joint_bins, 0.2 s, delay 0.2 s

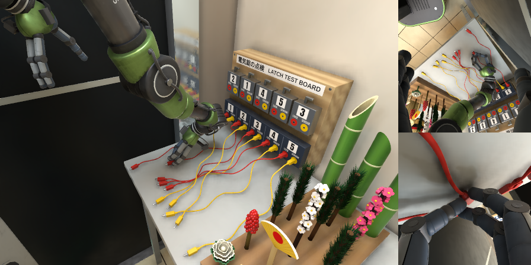R joints 41 19 37 44 -75 130, 380 -337 799, -37 64 -67, -93 -20 32, 0, tips 0 -6 142, 12 13 147, -12 -3 141. L joints -60 -2 140 -25 -94 -144, 309 -92 1183, 8 -21 -97, 96 -26 14, 126, tips 0 75 145, 12 -74 147, -12 -74 147. Torso joints 797. Base. Camera -282 -404 1370, 83 -4 -56, -5 -100 0

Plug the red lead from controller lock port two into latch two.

122 103 188 116 117 117 0 128 122 133 128 132 131 128 132 132 128 128 128 128 128 128 255 128 128 128 128 128 128 128 128 128 128 128 128 128
